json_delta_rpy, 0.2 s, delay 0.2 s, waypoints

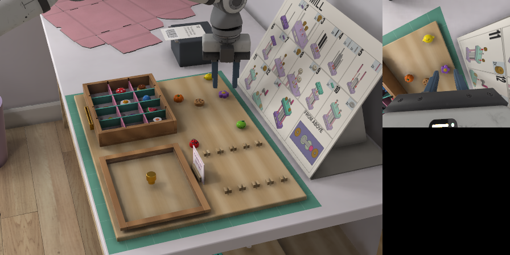R 775 134 52, -1 0 -100, 95 -32 -1, 36. Base. Camera 281 -1076 795, 26 79 -56, 95 -32 -1

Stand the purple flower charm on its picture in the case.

{"arm": {"position": {"x": -1.2, "y": 2.5, "z": -22.0}}, "base": {"forward": -0.5, "left": 0.0, "turn_left": 0.0}}
